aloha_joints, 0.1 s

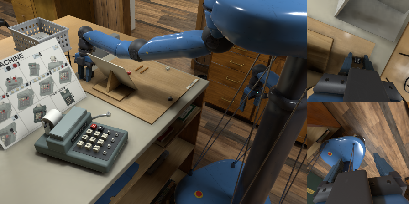R joints -1 -37 131 0 -94 1, 209 -214 701, 0 0 -100, 0 -100 0, 94. L joints 28 59 35 -15 -97 98, 618 567 865, -16 20 -97, 79 61 0, 34. Torso joints 586. Base. Camera -570 818 1636, 69 -38 -62, -46 -89 3
[0.491, 1.028, 0.618, -0.257, -1.686, 1.714, 0.37, -0.013, -0.650, 2.291, -0.001, -1.641, 0.012, 1.00, 0.586, 0.000, 0.000, 0.000]

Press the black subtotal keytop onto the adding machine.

[0.491, 1.028, 0.617, -0.257, -1.685, 1.715, 0.37, -0.013, -0.650, 2.290, -0.001, -1.641, 0.012, 1.00, 0.586, 0.000, 0.000, 0.000]
